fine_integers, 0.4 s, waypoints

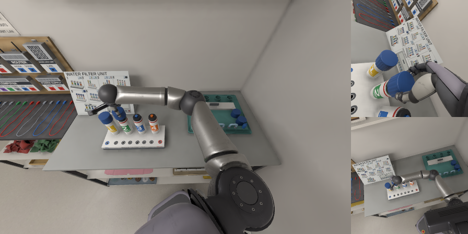R 605 12 232, 0 1 -100, 100 1 0, 51, tips 12 7 104, 21 70 105, 5 71 105, -8 36 47. Base. Head -31 52. Camera 116 -40 681, 53 -32 -79, -51 -86 0
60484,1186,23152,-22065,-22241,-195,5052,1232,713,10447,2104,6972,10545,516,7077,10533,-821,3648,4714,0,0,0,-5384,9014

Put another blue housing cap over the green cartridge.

60516,1182,21240,-22057,-22248,-231,3625,1510,2915,10146,1981,5785,10442,510,5970,10325,-820,3657,4716,-1,-5,-2,-5434,9022
